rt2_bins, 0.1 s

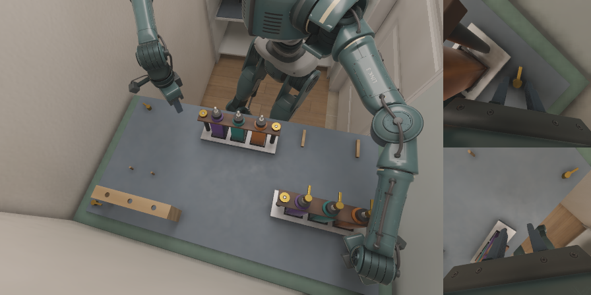R 498 0 180, 0 0 -100, -9 -100 0, 42. L 378 696 33, -23 12 -97, 44 90 0, 33. Base. Camera 608 463 783, -19 -36 -91, -77 64 -9

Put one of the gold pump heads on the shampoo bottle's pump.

0 128 128 128 128 128 128 158 128 128 126 128 128 128 178 128 128 128
